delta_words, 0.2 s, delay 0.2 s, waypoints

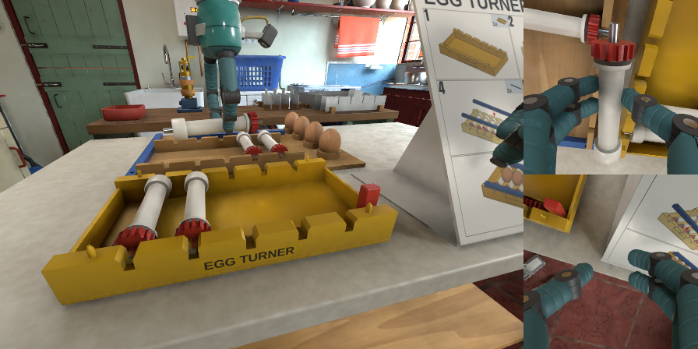R 214 48 173, -9 92 39, 81 -16 57, 32, tips 0 -25 145, 12 24 147, -12 24 146. L -56 67 344, 0 100 0, 35 0 -94, 16, tips 0 17 145, 12 -17 146, -12 -17 147. Base. Head 22 25. Camera 170, 0 42 91, 100 0 0

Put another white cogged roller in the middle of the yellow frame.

R down 1 near 1 tipaway 0 open 1t500500500i500500499m500500500 L right 10 near 50 cw 40 close 14t500485494i500512496m500512495 B500500500 E499500
